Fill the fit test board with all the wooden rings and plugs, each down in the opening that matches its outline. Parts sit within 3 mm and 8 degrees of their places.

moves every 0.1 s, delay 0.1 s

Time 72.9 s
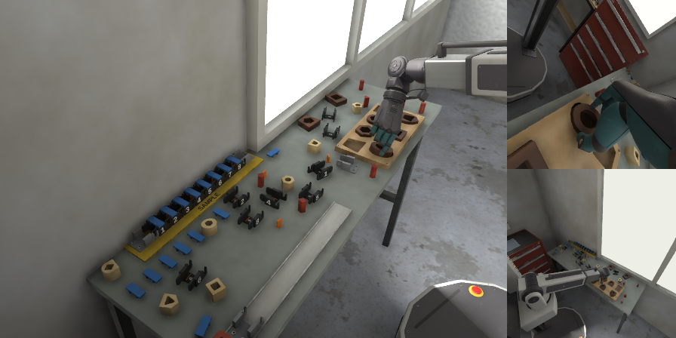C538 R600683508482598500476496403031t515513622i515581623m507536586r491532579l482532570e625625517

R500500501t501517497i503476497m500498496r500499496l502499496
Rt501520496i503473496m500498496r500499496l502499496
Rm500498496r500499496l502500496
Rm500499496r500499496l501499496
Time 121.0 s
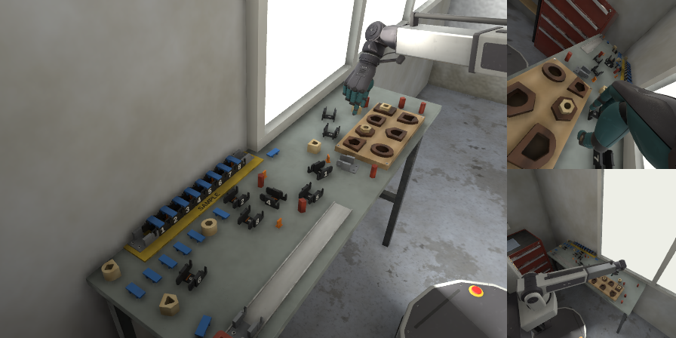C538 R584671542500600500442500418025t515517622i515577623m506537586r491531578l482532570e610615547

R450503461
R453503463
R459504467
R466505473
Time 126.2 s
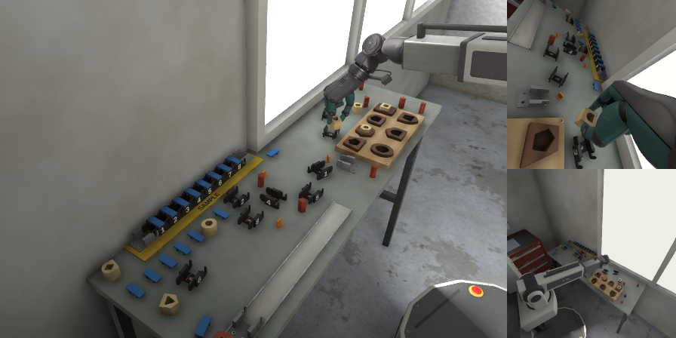C538 R566668522501600502404501471007t515529622i516570623m507532570r492528565l483531557e606611516

R530498515502533499500
R530498515501533499500
R530499514501533499500
R530500515502533498500
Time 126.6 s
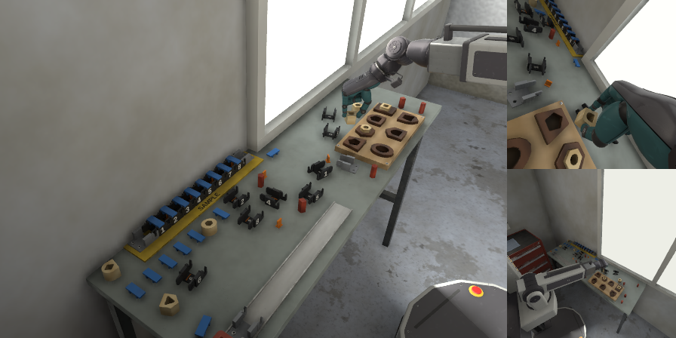C538 R579667528503600502402503520007t515529622i516570623m507532570r492528565l483531557e620609508

R530500515502533498500
R530500515501533498500
R530500515501533498500
R530501515500533497500
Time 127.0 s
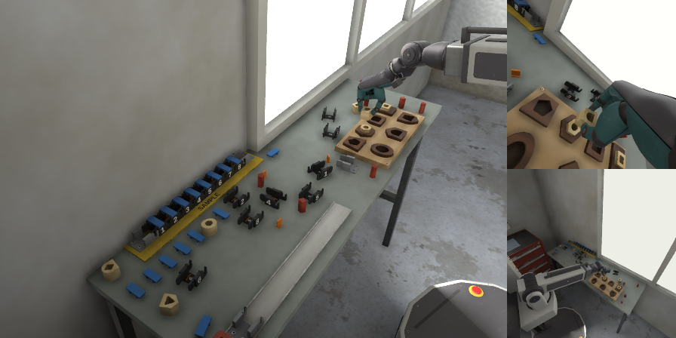C538 R592666534506600501423504563007t515529622i516570623m507532570r492528565l483531557e628608501

R530502515500533497500
R530502516500534497500t503518494r500501498
R530502516500534497500
R530502516500533497500
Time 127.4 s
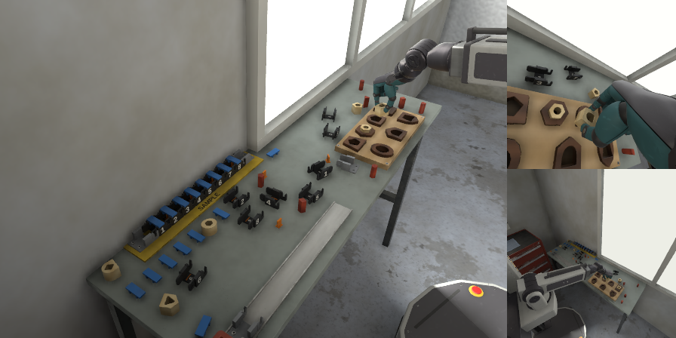C538 R605667540508600497462506592007t515529622i516570623m507532570r492529565l483531557e630608499

R530503516500533497500
R531504516499533497500
R531504516499533498500
R530505516499533498500
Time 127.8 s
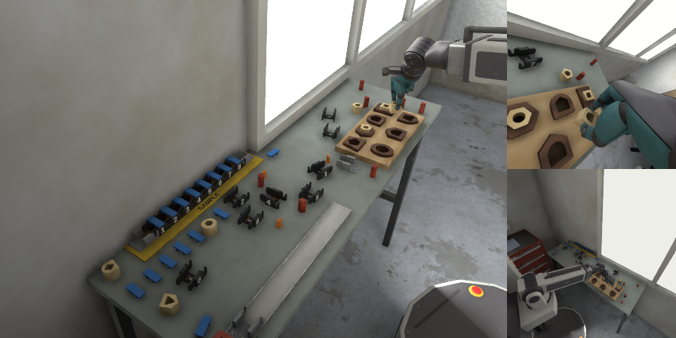C538 R618668547507599492509508599007t516529622i516570623m507532570r492529565l483531557e630609503

R529507515499532498500
R526510513498528498500
R521511511498523498500
R514513508499515498500
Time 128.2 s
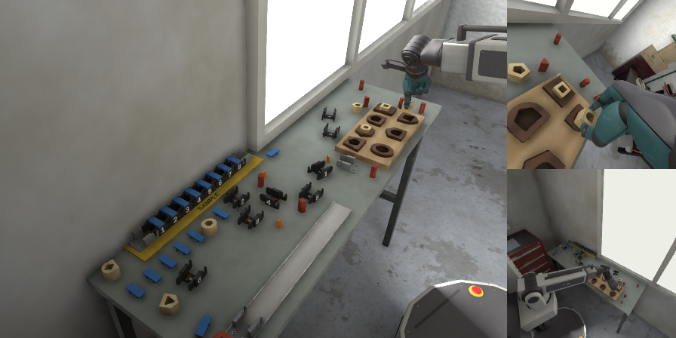C538 R630671552503599487550509586007t516529622i516570623m507532570r493529565l483531557e631611511

R507514505500508499500
R503509502
hold
R500501500499500499500
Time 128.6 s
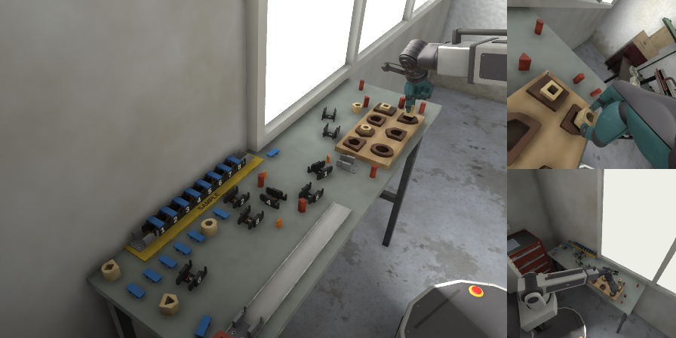C538 R633675553503599487560509580007t516529622i516570623m507532570r493529565l483531557e631615516

hold
hold
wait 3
R499500501
hold
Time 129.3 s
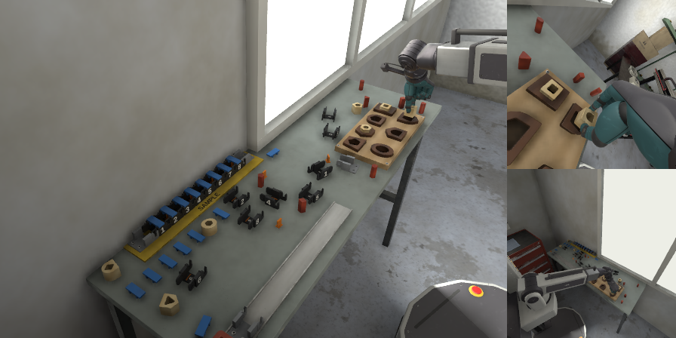C538 R632675553504599486560509580007t516529622i516570623m507532570r493529565l483531557e630615516

hold
hold
R500504501501500500500
R499508501501501499500
R499508501
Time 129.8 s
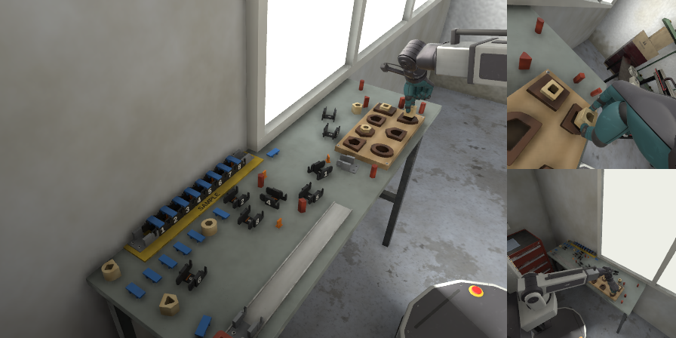C538 R632676553504599487560509580007t516529622i516570623m507532570r493529565l483531557e630616516

R500504502
R500502503
R499501503501500501500
R500502501505500502500
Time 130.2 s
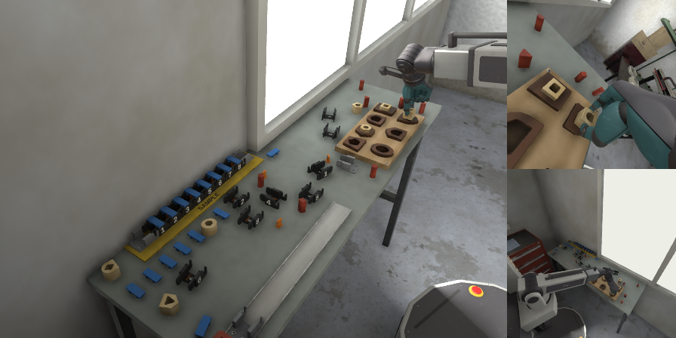C538 R632678554504599487561508579007t516529622i516570623m507532570r493529565l483531557e629618516

R501502498509500502500
R501504496509500502500
R501506497507500502500
R501506499504500502500
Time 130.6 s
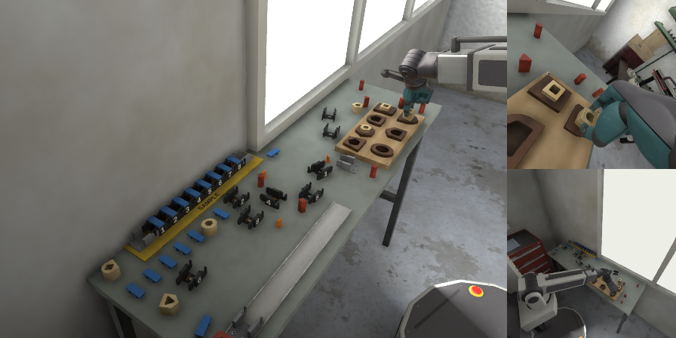C538 R632679553502600497560501580007t516529622i516570623m507532570r493529565l483531557e631620511

R500506500
R500504500
R500502501
hold
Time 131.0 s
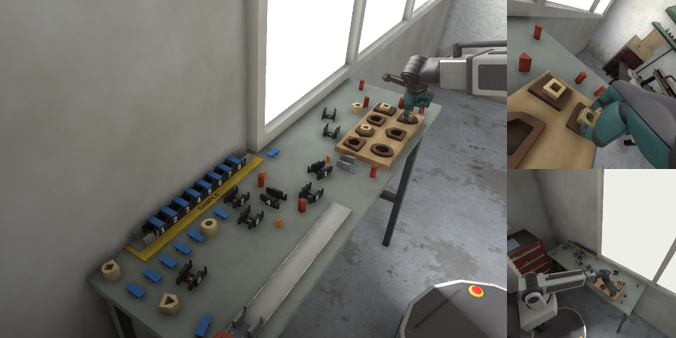C538 R632681553500600501560500580007t516529622i516570623m507532570r493529565l483531557e632622509

hold
Rt501514496i501485498l500501500
R500499500t500505499i500495500r500500499l500501500
Rt500499500i501500500r500500501l500500501
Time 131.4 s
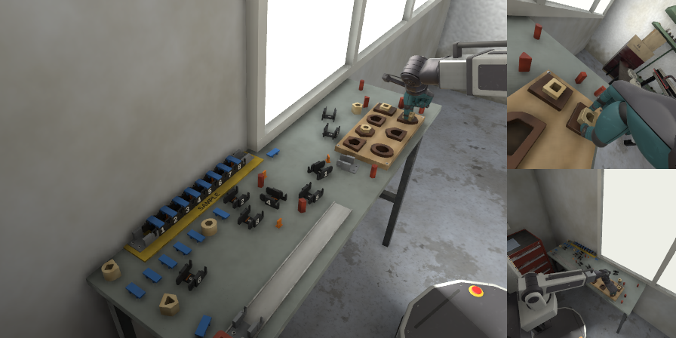C538 R632682553500600500560500580007t516529622i516570623m507532570r492529564l483531557e632622509

Ri500501500r500500501l500499501
R500500501i500501500
Rt500500499i500501500r500500499
Rt500497500i500503500
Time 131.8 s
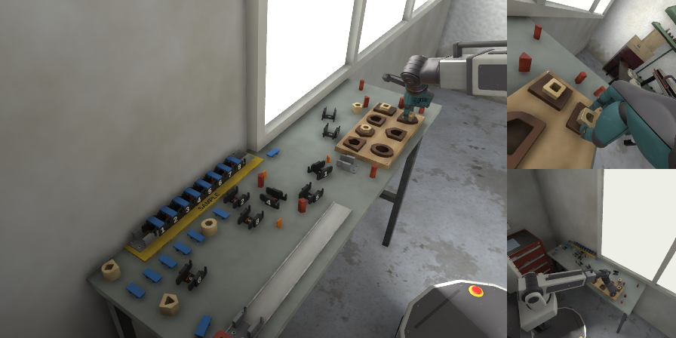C538 R632681553500600501560500580010t516527622i516572623m507532570r493529565l483531557e632622509

Rt500492500i500507500m500500504r500500503l500500502
Rt500492500m500501507r499499505l500501505
Ri500502500m500500509r499502509l500500507
Ri499499500m500503510r499502508l500501510
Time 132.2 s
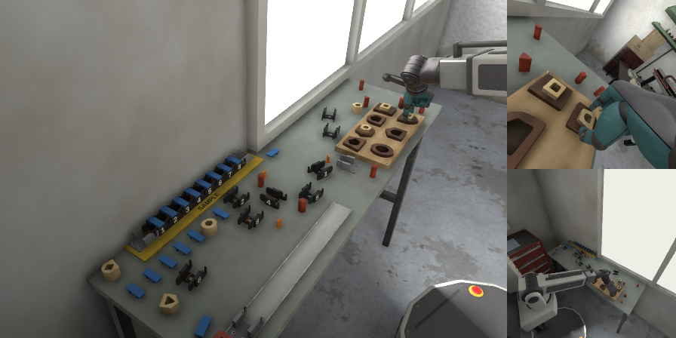C538 R632681553500600500560500580019t515521622i516578623m507532574r492529568l483531559e632622509

R498495499t499497500i499501500m500502506
R495486497500498500500t500497500m500502504r500501503
R487481490500495500500m499501503r500501502
R475482480500492500500t500499500m499501503l500501502
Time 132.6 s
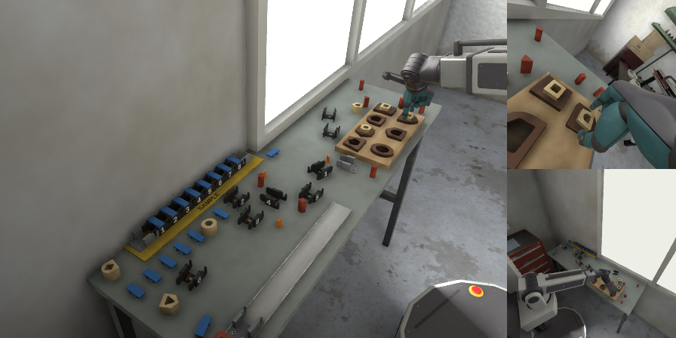C538 R631679552500600501560500580025t515517622i515579623m507534583r492531577l482531568e631620508

R463486471500488500500m500501503l500501502
R454492465500486500500m500501502
R449495461499484500500
R449497461499483500500m500501501
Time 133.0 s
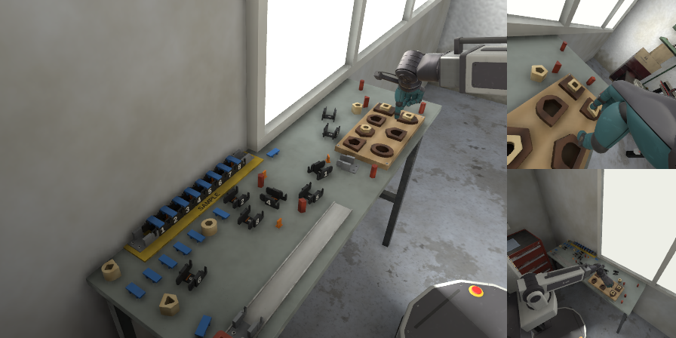C538 R617672541500600501546499589026t515516622i515579623m506535586r492532578l482532570e623614496

R449497460499483501500
R448498460499483501500
R448498460499483501500
R448498460499483501500
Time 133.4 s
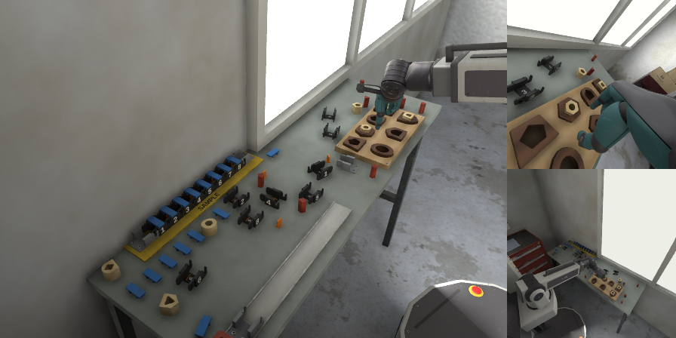C538 R596671524501600501524499597027t515516622i515579623m506536587r492532578l482532570e612613481

R448498460499483501500
R448499461499483501500
R448499461499483501500
R448499460499483501500
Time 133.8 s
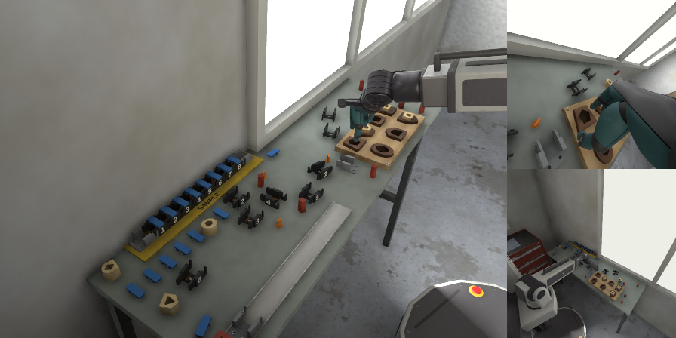C538 R574670506500600501499499600027t515516622i515579623m506536587r492532578l482532570e599612468

R448500460499483500500
R448500461499483500500
R448500461499484501500
R449500461499484501500
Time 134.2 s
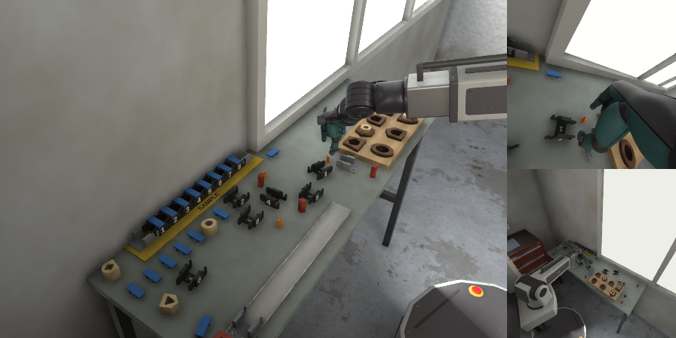C538 R552670489501600501475499597027t515516622i515579623m506536587r492532578l482532570e585612456

R448501460499483501500
R448502460499483501500
R448502460499483501500
R448502460499483501500
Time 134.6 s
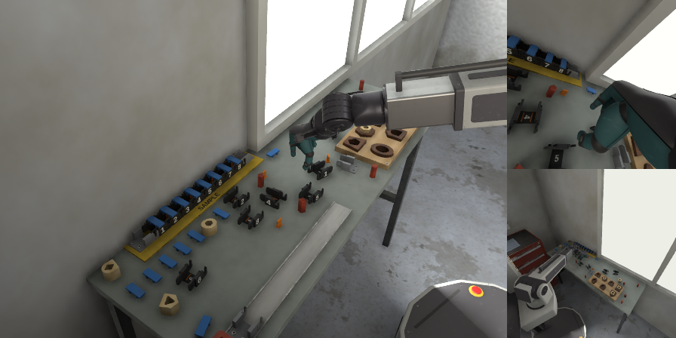C538 R530670471500600501453500588027t515516622i515579623m506536587r492532578l482532570e571613445

R448503461499483500500
R447503461499483500500
R447503461499483501500
R448503460499483501500
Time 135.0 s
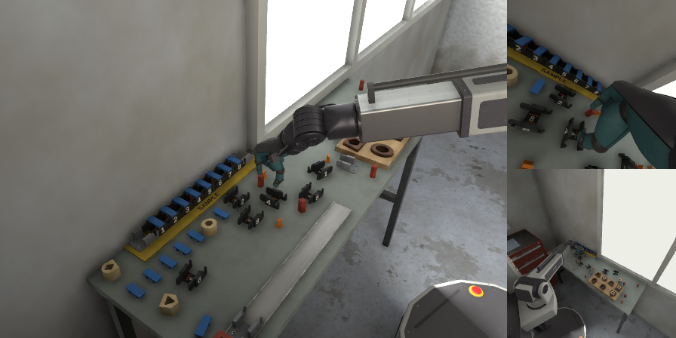C538 R509671454501600500433500574027t515516622i515579623m506536587r492532578l482532570e554614434

R451503462499484501500
R454503465499485501500
R460503471499487501500
R467503477499489501500
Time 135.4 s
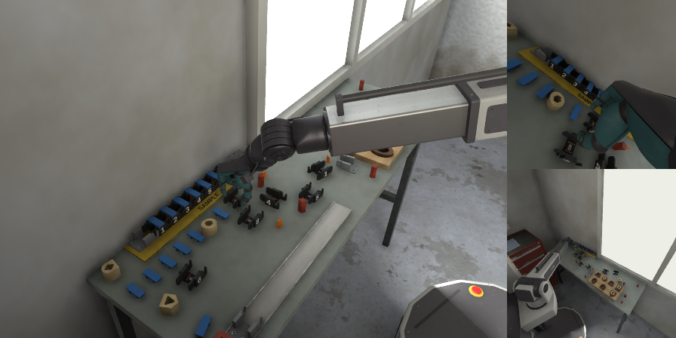C538 R488673437501600500418501557027t515516622i515579623m506536587r492532578l482532570e537616425

R475505482500492501500
R482506487500494500500
R489506493499496500500
R495503498
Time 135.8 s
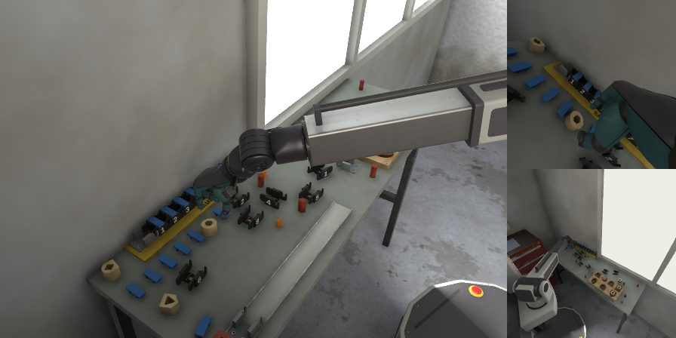C538 R477675428501600500411500546027t515516622i515579623m506536587r492532578l482532570e528618420

hold
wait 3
R500499502
hold
hold
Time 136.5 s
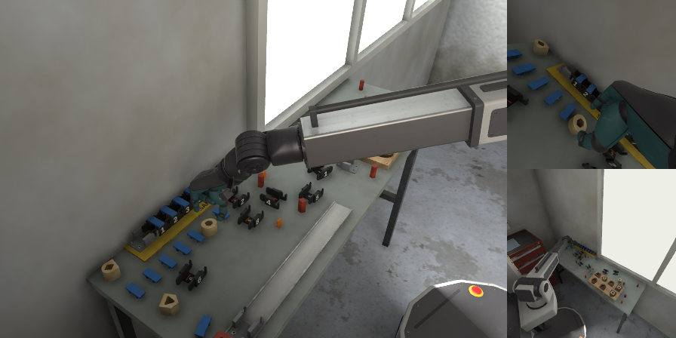C538 R475675428500600499410501544027t515516622i515579623m506536587r492532578l482532570e526619420

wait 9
R501511502t500502500i500503500
R501521502t500505500i500499500
R501524502t500508500i500496500
R500519501501500501500t500510500i500493500
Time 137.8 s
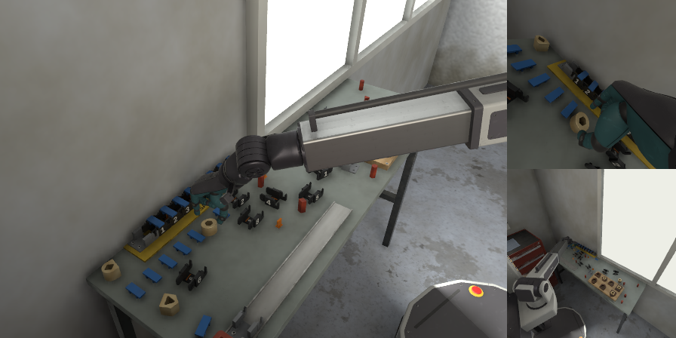C538 R476680428501600499410501544026t515517622i515580623m506536587r492532578l482532570e526623421

R500511501i500493500
R500504501500500500500t500507500i500494500
Rt500502500i500492500
Rt500501499i500492499
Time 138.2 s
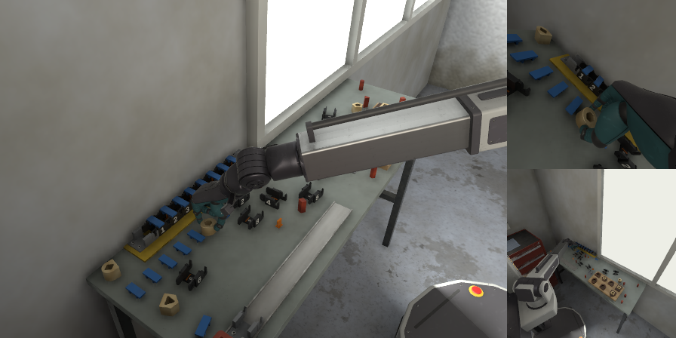C538 R475685428500600500410500544013t515526622i515573623m506536587r492532578l482532570e526628420

Rt501508497i502486498m500499496r500499496l501500498
Rt502517494i503481496m500498496l501499496
Rt502520493m500498496r500499496
Rm500498496r500499496l501499496
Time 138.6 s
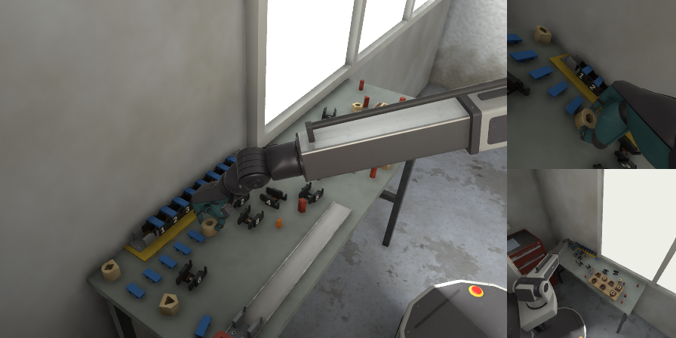C538 R476685428500600500410500544012t515525622i515568623m506536584r492531576l483532568e526628420

Rt502519494i502482496m500498496r500499496l502500496
Rt502517495m500499496r500499496
R500498501m500499496r500499496l501500496
R500491501m500499496r500499496l500499496
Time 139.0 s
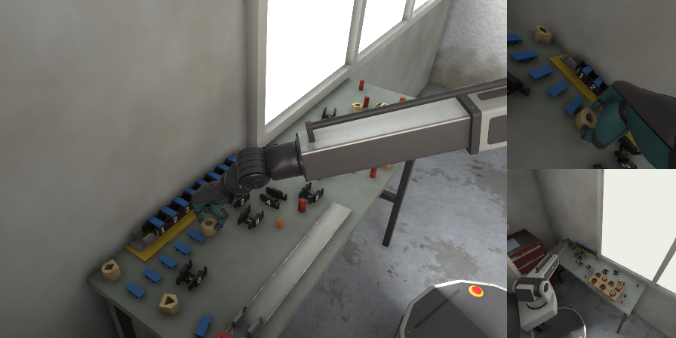C538 R476685428500600500410500544010t515526621i515569623m507533580r492530572l484531563e526628420

R501483501t502518494m500499496r500499496
R505476503500498500500m500499496r500499496l500500497
R510473507500496500500m500499496r500500496
R521470515500491499500
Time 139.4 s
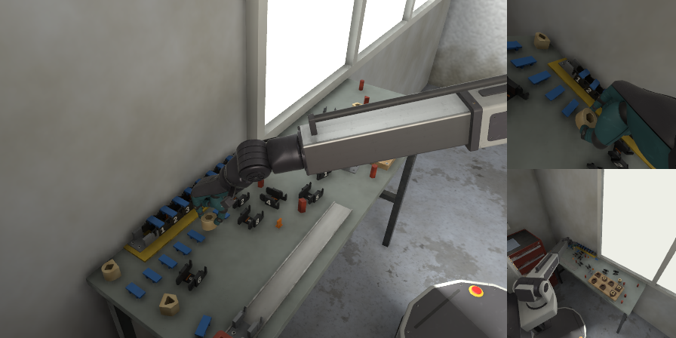C538 R476679428500600500410500543010t515526621i515569623m507533575r492529568l483530558e527622421

R533473522499485499500m500500497r500500497
R544480528499480498500
R549489532500477498500
R551495533500476498500
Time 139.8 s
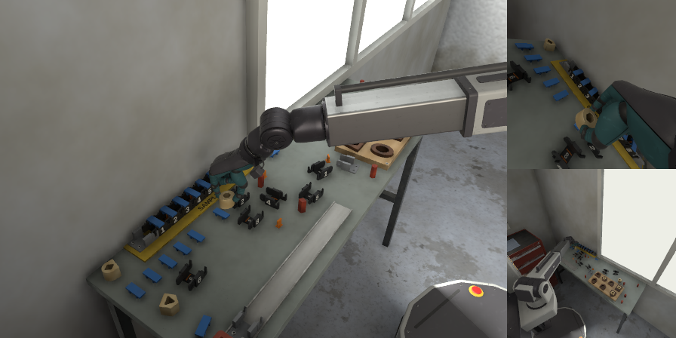C538 R489668436501600500403501525009t515526621i515569623m507532571r492529565l483531557e541612433

R552497534500476498500
R553498535500476498500
R554498535500475498500
R554498535501475498500
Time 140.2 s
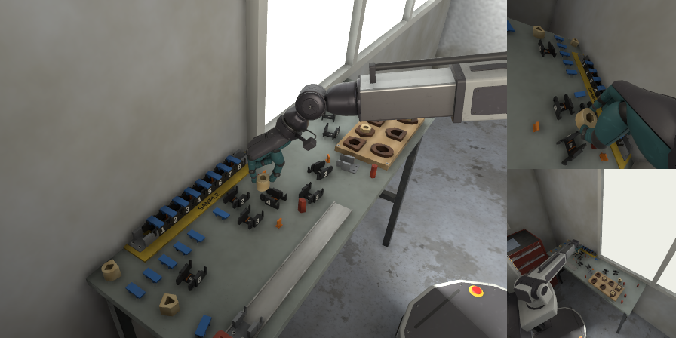C538 R511666450503600502401503490009t515526621i515569623m507532571r492528565l483531557e561609452

R555499536501475498500
R555500535501475497500
R554500535501475497500
R555501536501475497500
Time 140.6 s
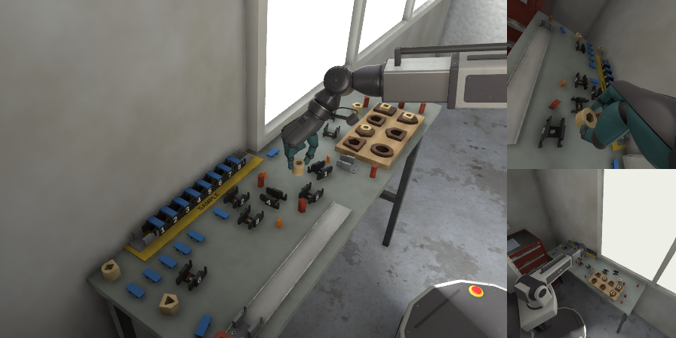C538 R534666465503600505411505455009t515526621i515569623m507532571r492528565l483531557e578608470

R555502535501475497500
R555503535501474498500
R555503536502474498500
R555504536502475497500
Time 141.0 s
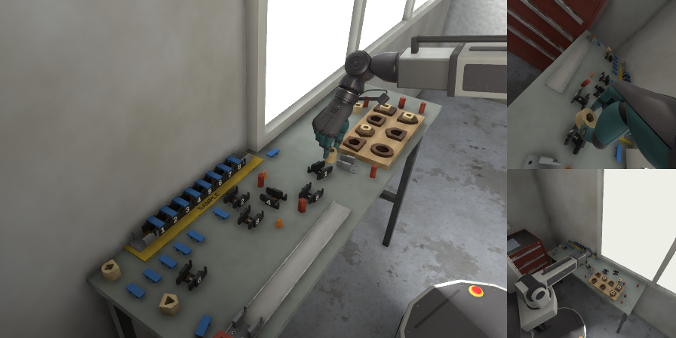C538 R557666479502600508434507426009t515526621i515569623m507532571r492528565l483531557e593608486

R555505536502475497500
R554505535502475498500
R552505533502477498500
R545507529502480498500
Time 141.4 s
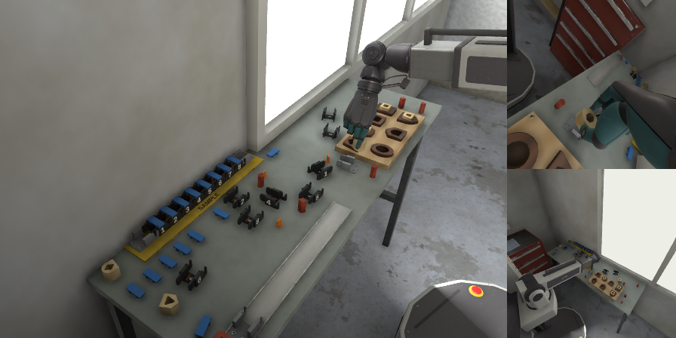C538 R580667494499599511465510407009t515526621i515569623m507532571r492528565l483531557e605608500

R538509525501483498500
R529510519501487497500
R521511515501491498500
R513513510501494498500
